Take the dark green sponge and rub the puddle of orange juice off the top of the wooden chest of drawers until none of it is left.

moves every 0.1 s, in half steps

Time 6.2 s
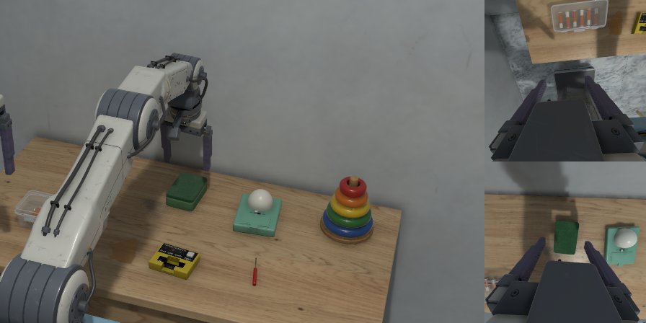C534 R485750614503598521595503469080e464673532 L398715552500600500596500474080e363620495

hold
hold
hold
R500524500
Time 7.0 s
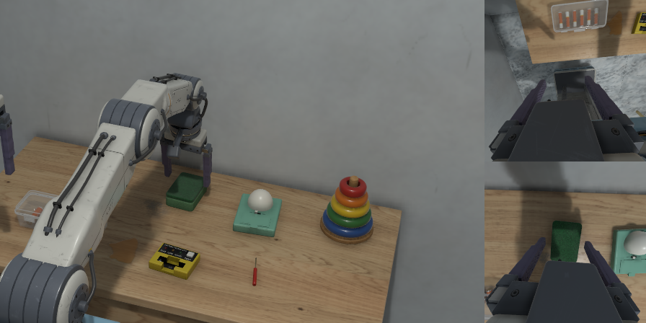C534 R485761615503598521595503469080e464679533 L397715552500600500596500474080e363620495

R500566500
R500540500
hold
hold
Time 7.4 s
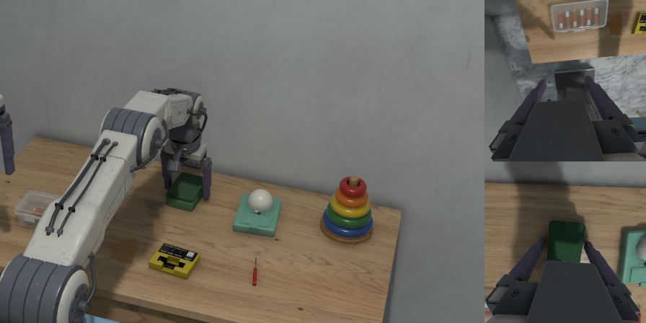C534 R485769615503598521595503469080e465684534 L398715552500600500596500474080e363620495

hold
R500500500500500500460
R500500500500500500460
R500500500500500500460
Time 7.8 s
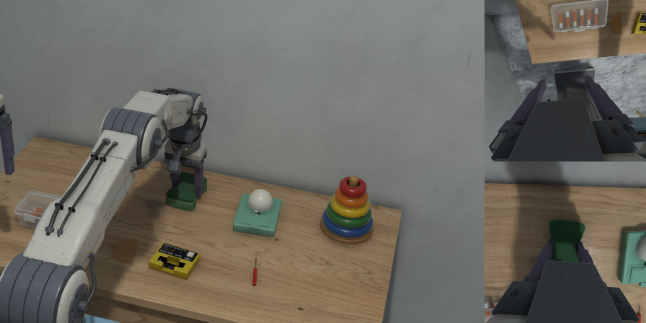C534 R485769615503598521595504469032e465684534 L397715552500600500596500474080e363620495

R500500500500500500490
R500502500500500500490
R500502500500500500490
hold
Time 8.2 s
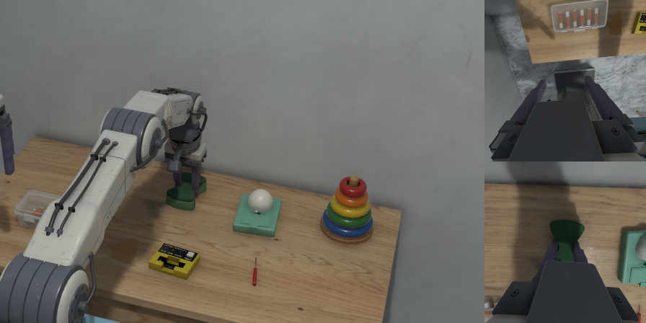C534 R485769615503598521595504469028e465684534 L397715552500600500596500474080e363620495

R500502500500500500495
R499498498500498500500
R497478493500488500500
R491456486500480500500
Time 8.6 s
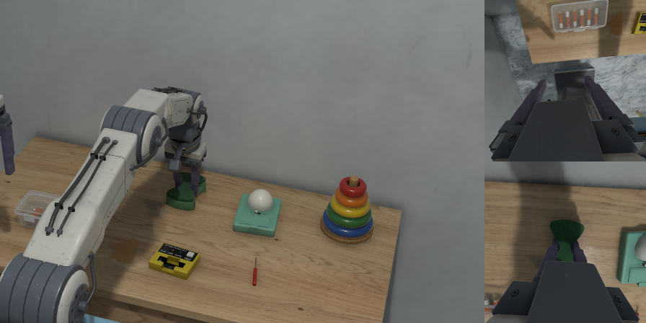C534 R485768614502598521596504472027e465683534 L398715552500600500596500474080e363620495

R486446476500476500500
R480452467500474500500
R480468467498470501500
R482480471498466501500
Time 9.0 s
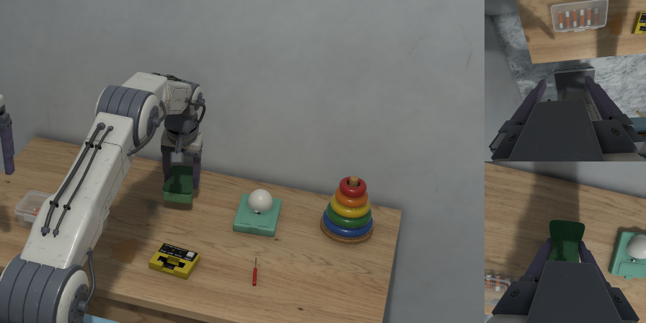C534 R482760610499598521599504488053e464671531 L397715552500600500596500474080e363620495

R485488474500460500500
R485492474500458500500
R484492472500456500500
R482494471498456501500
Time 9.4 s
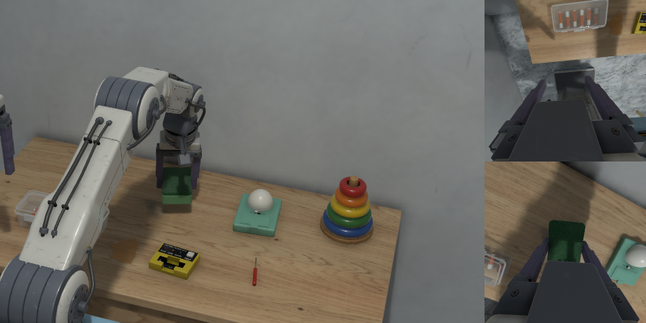C534 R479759605494598520599504512063e464666528 L398715552500600500596500474080e363620495

R480494467500456500500
R477496462500458500500
R477498460500458500500
R477500460500458500500
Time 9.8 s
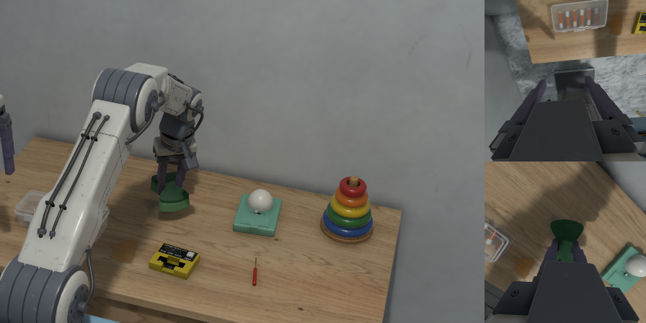C534 R476758599489598518593503536027e464661526 L397715552500600500596500474080e363620495

R477502462500456500500
R477502462498456501500
R479502466498456501500
R481502469498456501500
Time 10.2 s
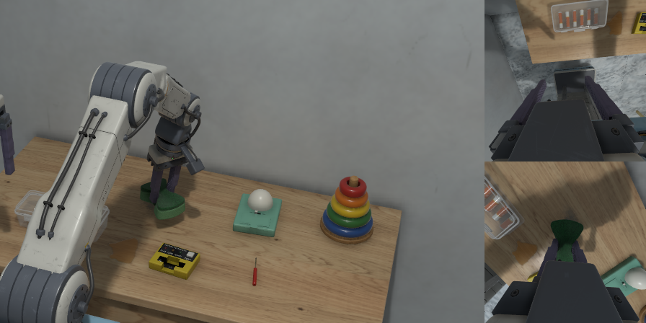C534 R472758594485598515583504556027e464658524 L398715552500600500596500474080e363620495

R483504473500456500500
R485504474500458500500
R485506474500464500500
R484512470500472500500
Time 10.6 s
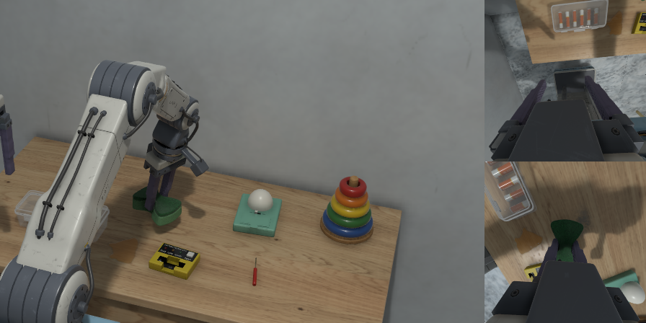C534 R470759588482598511565504576027e463657523 L398715552500600500596500474080e363620495

R480524467500476500500
R480536467500478500500
R486532476500482500500
hold
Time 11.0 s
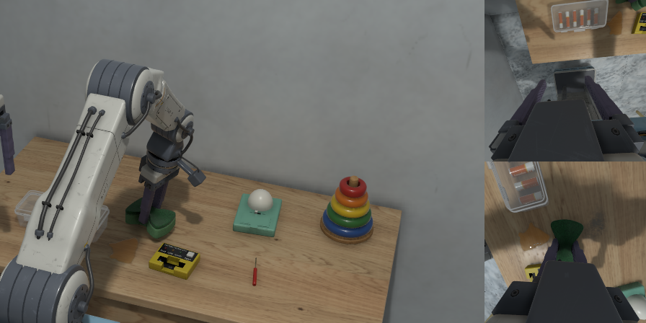C534 R467764584481598509556504583027e463656523 L397715552500600500596500474080e363620495

R497506495
hold
hold
hold
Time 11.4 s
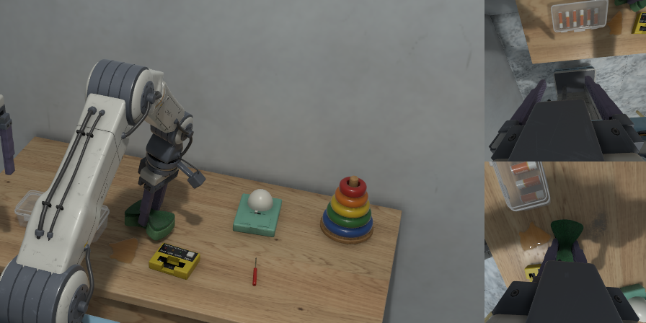C534 R466765583481598508555504584027e463656523 L398715552500600500596500474080e363620495

R500514500
R498528496
R491534486
R481528474
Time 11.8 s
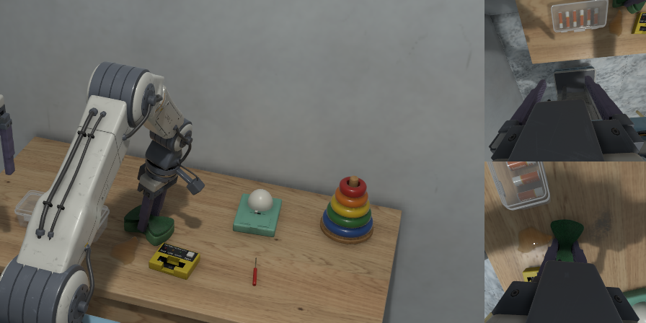C534 R466769582481598509555503584027e463658524 L398715552500600500596500474080e363620495

R466518452
R454512431
R444508416
R442506410
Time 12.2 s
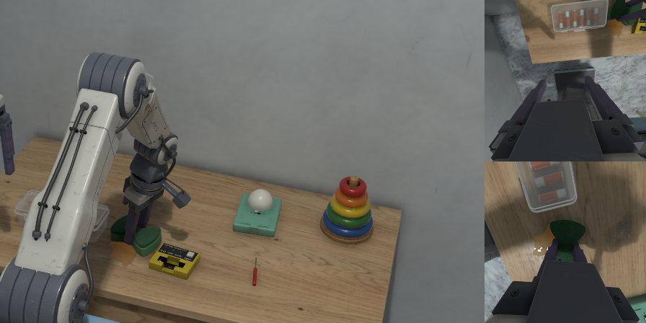C534 R459770572481598510555502584027e460652521 L398715552500600500596500474080e363620495

R439506409
R440506411
R446506419
R457504434
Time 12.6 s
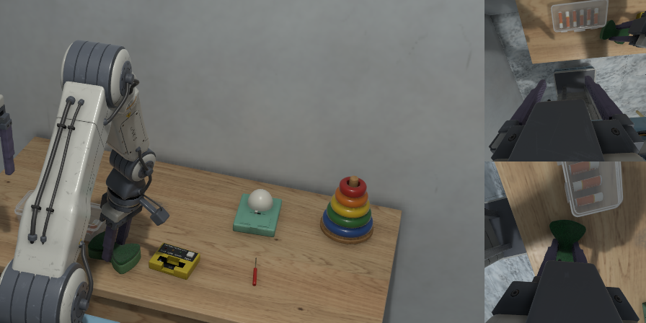C534 R450770559481598510555502584027e455645516 L397715552500600500596500474080e363620495

R481504469
R505504506
R529506542
R544504565
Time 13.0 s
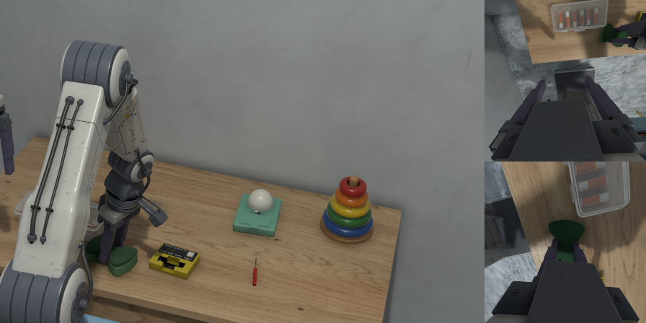C534 R451770560480598508554505584027e455645516 L397715552500600500596500474080e363620495

R554504581
R558504585
R559504587
R558504585
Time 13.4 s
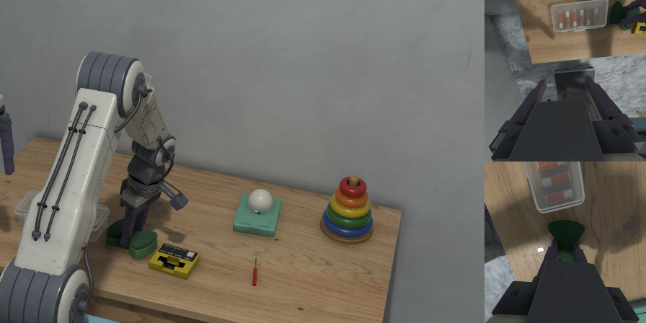C534 R460770573480598507554505584027e460652521 L397715552500600500596500474080e363620495

R551504575
R543504562
R529504542
hold
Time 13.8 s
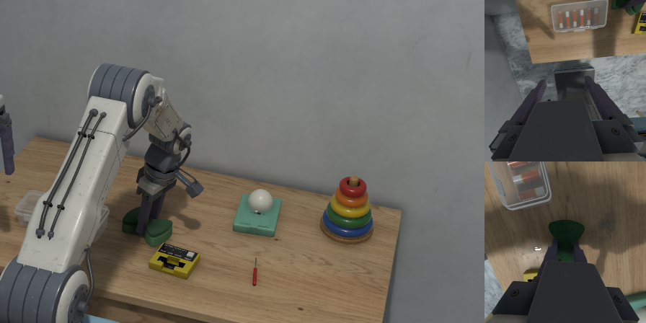C534 R466770582480598508554505584027e463659525 L397715552500600500596500474080e363620495

hold
hold
hold
R507480510502512499500
